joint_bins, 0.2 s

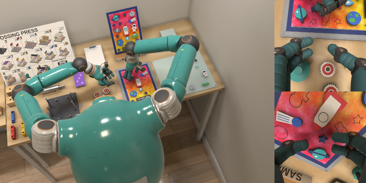R joints 87 61 -88 106 85 -69 -64, 447 -194 35, 1 0 -100, -62 79 0, 35, tips 0 -27 130, 12 25 130, -12 26 131. L joints 75 39 -68 101 -98 54 -107, 430 -66 73, 1 -58 -81, -100 -1 -1, 26, tips 0 22 145, 12 -21 146, -12 -21 147. Torso joints 472. Base. Camera -483 -23 1381, 52 -10 -85, -26 -96 -4

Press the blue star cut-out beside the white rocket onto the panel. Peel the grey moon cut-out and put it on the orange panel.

125 150 130 144 128 128 149 72 128 128 128 128 128 128 128 128 128 128 128 128 128 128 128 128 53 128 128 128 128 128 128 128 128 128 128 128 128 128
